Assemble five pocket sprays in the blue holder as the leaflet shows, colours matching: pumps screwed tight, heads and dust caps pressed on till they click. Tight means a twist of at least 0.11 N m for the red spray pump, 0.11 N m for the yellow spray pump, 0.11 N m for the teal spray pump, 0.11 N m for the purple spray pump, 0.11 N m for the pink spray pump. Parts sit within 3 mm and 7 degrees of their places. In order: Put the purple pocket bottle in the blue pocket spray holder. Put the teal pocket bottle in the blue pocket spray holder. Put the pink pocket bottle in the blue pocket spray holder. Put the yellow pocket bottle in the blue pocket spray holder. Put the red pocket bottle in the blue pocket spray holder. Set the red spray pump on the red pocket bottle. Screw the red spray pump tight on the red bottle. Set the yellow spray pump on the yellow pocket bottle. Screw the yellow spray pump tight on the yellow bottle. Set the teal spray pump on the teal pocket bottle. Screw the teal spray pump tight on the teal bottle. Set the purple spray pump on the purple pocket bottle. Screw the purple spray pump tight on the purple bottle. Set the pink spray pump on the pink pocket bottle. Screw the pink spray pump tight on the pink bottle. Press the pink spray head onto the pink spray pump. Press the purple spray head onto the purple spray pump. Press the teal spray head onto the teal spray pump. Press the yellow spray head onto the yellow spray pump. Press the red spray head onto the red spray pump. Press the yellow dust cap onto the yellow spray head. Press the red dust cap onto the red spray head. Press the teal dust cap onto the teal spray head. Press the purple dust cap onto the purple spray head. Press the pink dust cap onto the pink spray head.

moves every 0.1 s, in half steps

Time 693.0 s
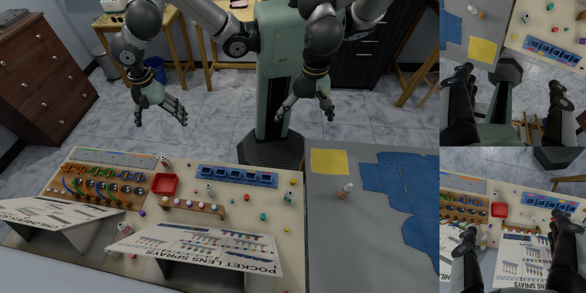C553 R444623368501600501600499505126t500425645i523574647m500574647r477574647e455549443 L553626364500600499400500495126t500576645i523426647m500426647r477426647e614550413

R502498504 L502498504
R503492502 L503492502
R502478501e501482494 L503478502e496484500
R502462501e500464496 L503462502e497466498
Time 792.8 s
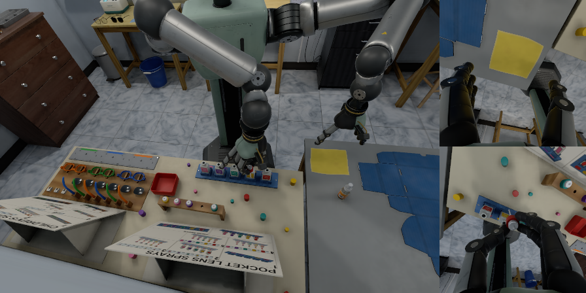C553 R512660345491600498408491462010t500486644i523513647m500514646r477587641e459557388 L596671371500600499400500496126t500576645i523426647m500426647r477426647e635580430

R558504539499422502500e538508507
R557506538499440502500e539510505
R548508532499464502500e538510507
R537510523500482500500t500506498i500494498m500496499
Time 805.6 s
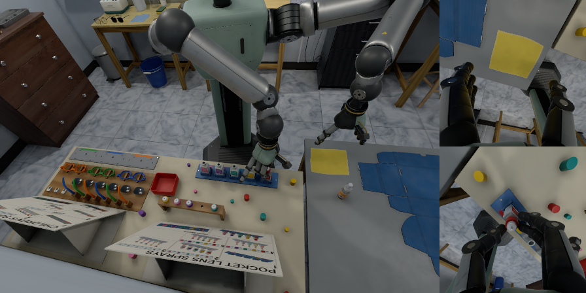C553 R526681352500600500429500430019t500481645i523517647m500517647r477602629e469565387 L596671371500600499400500496126t500576645i523426647m500426647r477426647e635580430

Rt500505500i500495500m500494500
Rt500505500i500495500m500494500
R498498503500500500500t500500499i500495500m500499499
R501498506500526500500t500499500i500495500m500500499e491524485
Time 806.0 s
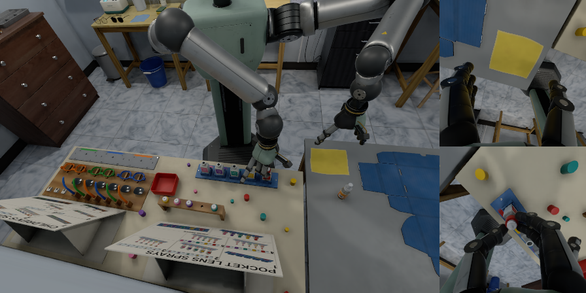C553 R526680352500600500429500430014t500482645i523513647m500514647r477602629e469565387 L596671371500600499400500496126t500576645i523426647m500426647r477426647e635580430

R503500507500574500500t500504498i500498499m500496498e476552466
R504500505500610500500t500509497i500497498m500493498r500497502
R504498505500618500500t500511496i500497498m500491498r500493505
R507498504500620500500i500496498r500494505
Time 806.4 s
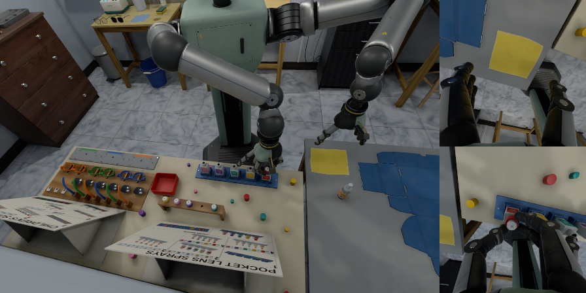C553 R528680353500600501400500502011t500484644i523512646m500513647r477597633e464575381 L595671371500600499400500496126t500576645i523426647m500426647r477426647e635580430

R508498503500618500500i500495498r500494505
R507498500500618500500t500508497m500492497r500493505
R506500499500616500500e509532494
R502500497502616501500r500493504
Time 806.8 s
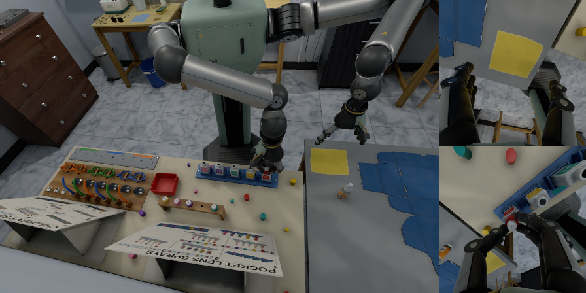C553 R530681353500600501437500578010t500485644i523512646m500512647r477590639e464582378 L596671371500600499400500496126t500576645i523426647m500426647r477426647e635580430

R503498495500618500500r500493504
R501498494499620502500r500493504e506518499
R499500494500618500500r500493504e511506502
R497498493500618500500r500493503e510496504
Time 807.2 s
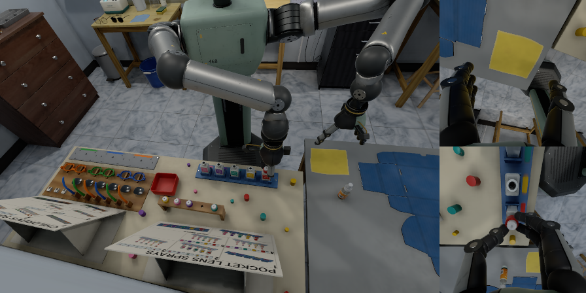C553 R530681351500600501521499598010t500485644i523512646m500512647r477582643e464586378 L596671371500600499400500496126t500576645i523426647m500426647r477426647e635580430

R496498495500620500500e506502501
R496498495500620500500e503508499
R493500496500618500500e501510498
R490498496500616500500e501508498
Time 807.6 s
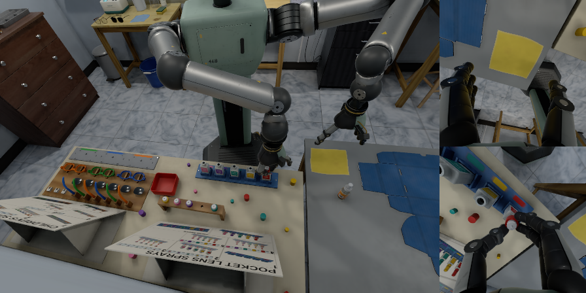C553 R529681349500600501589500546010t500485644i523512646m500512647r477578645e464587377 L596671371500600499400500496126t500576645i523426647m500426647r477426647e635580430

R489498498500614500500e498502499
R490498501500616500500e497506498
R489498503500614500500e497504498
R490500505500616500500e495508497
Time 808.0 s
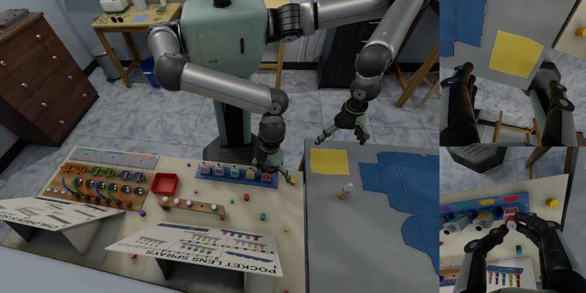C553 R528681349500600501593500462010t500484644i523512646m500512647r477578645e462587377 L596671371500600499400500496126t500576645i523426647m500426647r477426647e635580430

R490498505500614500500e497504498
R491500506500606500500t500506499i500496499m500494498e495510497
R494498506500566500500t500502499i500499499m500498499e498504499
R498498503500514500500t500500499i500501500m500501500e505492503
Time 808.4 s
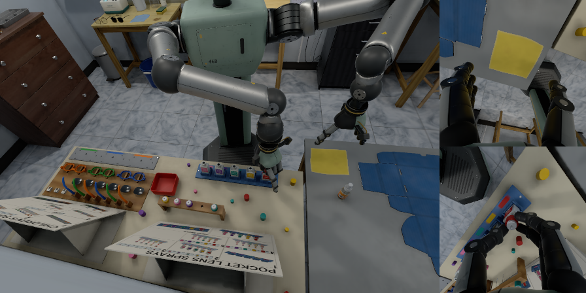C553 R526681350500600501555501417012t500484645i523512646m500513647r477578645e460588376 L596671371500600499400500496126t500576645i523426647m500426647r477426647e635580430

R502498501500454500500t500500499e515474510
R506498499500408500500t500499500i500501500m500501500
R506498499500388500500t500499500i500501500
R506498501500386500500t500497500i500503500m500503500r500502499
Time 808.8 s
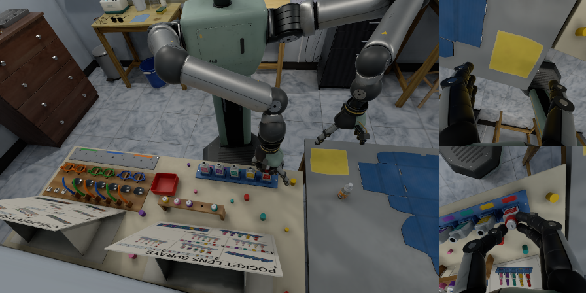C553 R528681349500600501595501469014t500482645i523515647m500514647r477578644e464583378 L596671371500600499400500496126t500576645i523426647m500426647r477426647e635580430

R506498501498384499500t500492500i500508500m500508500r500509496
R508498503499382497500r500513493
R506498506501380498500t500496500r500517490
R505496508500378500500i500502500r500515490e525468520
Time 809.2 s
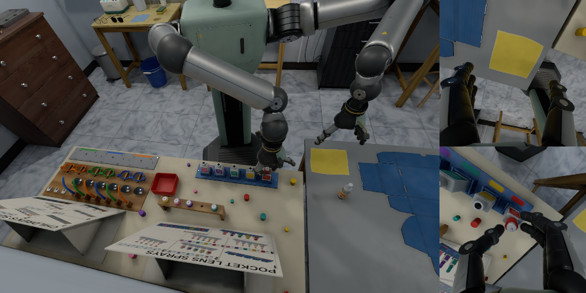C553 R529681350500600501584499554028t500476645i523522647m500521647r477594636e467577381 L596671371500600499400500496126t500576645i523426647m500426647r477426647e635580430

R504498509500380500500r500511492e526466523
R501498510500386500500r500506495e520476517
R499498509498386499500e508492505
R499498509498386499500e500500500
